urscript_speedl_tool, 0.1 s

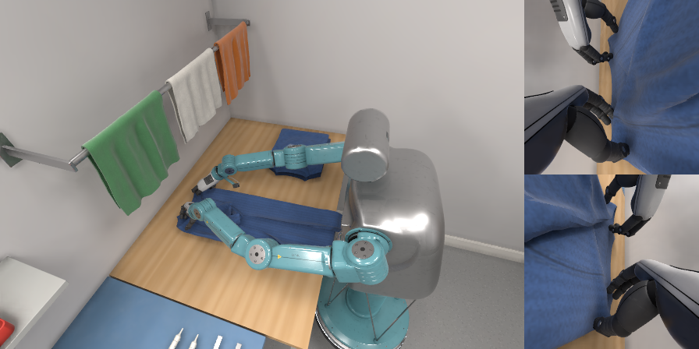R -329 932 876, -32 84 43, -85 -5 -53, 44, tips 15 17 124, 21 76 125, 4 76 125. L -382 932 694, -51 84 -16, 38 6 -92, 44, tips 14 -17 124, 21 -76 125, 4 -76 125. Base. Camera 1730, -4 69 72, 100 6 0

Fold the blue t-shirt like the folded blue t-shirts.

speedl(in_tool([-0.003, -0.002, 0.011, 0.00, 0.00, 0.00]), a=5) # right
rq_move(137) # right
set_thumb([0.000, 0.000, 0.000]) # right
set_index([0.000, 0.000, 0.000]) # right
set_middle([0.000, 0.000, 0.000]) # right
speedl(in_tool([0.003, -0.003, 0.009, 0.00, 0.00, 0.00]), a=5) # left
rq_move(139) # left
set_thumb([0.000, 0.000, 0.000]) # left
set_index([0.000, 0.000, 0.000]) # left
set_middle([0.000, 0.000, 0.000]) # left
set_base([0.000, 0.000, 0.00])
